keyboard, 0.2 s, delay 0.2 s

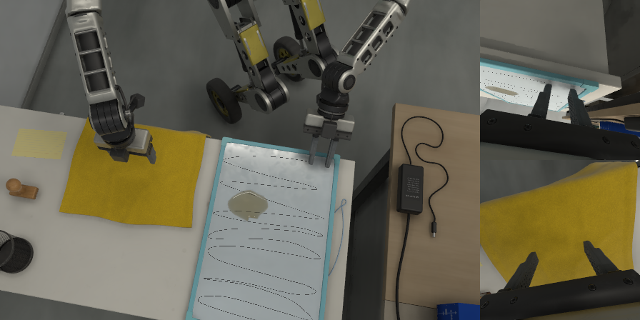R -259 958 374, 0 100 1, 99 0 -16, 80. L 189 995 375, -13 72 -68, 98 0 -19, 30. Camera 1017, -1 94 35, 100 1 0

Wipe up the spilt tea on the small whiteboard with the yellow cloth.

L> f1
